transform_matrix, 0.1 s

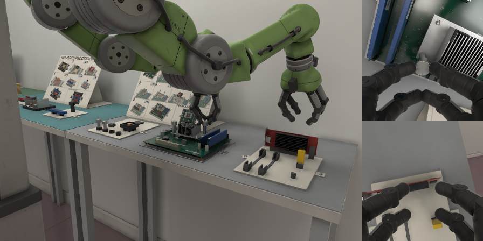R 569 -337 1020, 42 -7 -90, -17 -99 0, 30, tips 18 -23 147, 18 23 147, -18 23 147, -18 -23 147. L 580 -24 957, 6 3 -100, -37 93 0, 14, tips 19 14 146, 18 -16 146, -18 -6 143, -18 5 143. Base. Camera -232 -488 1192, 79 56 -25, 58 -82 1
right matrix: 0.892 -0.170 0.419 0.569 -0.154 -0.986 -0.071 -0.337 0.426 -0.001 -0.905 1.020; gripper: 0.030; thumb: 0.018 -0.023 0.147; index: 0.018 0.023 0.147; middle: -0.018 0.023 0.147; ring: -0.018 -0.023 0.147
left matrix: -0.926 -0.373 0.064 0.580 -0.372 0.928 0.028 -0.024 -0.070 0.002 -0.998 0.957; gripper: 0.014; thumb: 0.019 0.014 0.146; index: 0.018 -0.016 0.146; middle: -0.018 -0.006 0.143; ring: -0.018 0.005 0.143
base: 0.000 0.000 0.000

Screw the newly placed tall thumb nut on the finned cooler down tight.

right matrix: 0.892 -0.170 0.420 0.569 -0.153 -0.986 -0.072 -0.337 0.426 0.000 -0.905 1.020; thumb: 0.018 -0.023 0.146; index: 0.018 0.024 0.147; middle: -0.018 0.024 0.147; ring: -0.018 -0.024 0.147
left matrix: -0.988 0.139 0.068 0.582 0.139 0.990 -0.007 -0.032 -0.069 0.003 -0.998 0.957; gripper: 0.000; thumb: 0.018 0.003 0.141; index: 0.018 0.002 0.139; middle: -0.018 0.000 0.140; ring: -0.018 -0.002 0.139
